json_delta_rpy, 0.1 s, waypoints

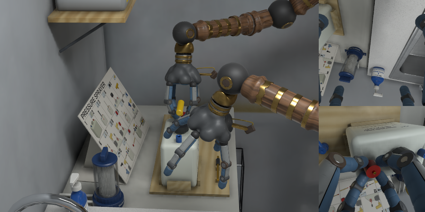R 617 231 209, -12 30 -95, 42 88 23, 26, tips 0 -23 179, 24 0 179, 0 23 179, -22 1 179. L 403 543 268, 36 4 -93, -91 23 -34, 195, tips 0 110 179, 110 0 179, 0 -110 179, -110 0 179. Base. Camera -191 1672 1084, 47 -76 -45, -86 -52 -3

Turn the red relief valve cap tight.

{"right": {"position": {"x": -1.7, "y": 0.3, "z": 0.2}, "rotation": {"roll": -0.1, "pitch": 0.0, "yaw": -20.0}, "grip": 0.05, "thumb": {"thumb_x": 0.0, "thumb_y": 11.0, "thumb_z": -5.0}, "index": {"index_x": -17.0, "index_y": 0.0, "index_z": -8.0}, "middle": {"middle_x": 0.0, "middle_y": -15.0, "middle_z": -8.0}, "ring": {"ring_x": 16.0, "ring_y": -1.0, "ring_z": -8.0}}, "left": {"position": {"x": 0.1, "y": 0.9, "z": -0.3}, "rotation": {"roll": -0.1, "pitch": 0.0, "yaw": 0.6}, "index": {"index_x": 0.1, "index_y": 0.0, "index_z": 0.0}, "ring": {"ring_x": -0.1, "ring_y": 0.0, "ring_z": 0.0}}, "base": {"forward": -0.2, "left": 0.2, "turn_left": 0.0}}
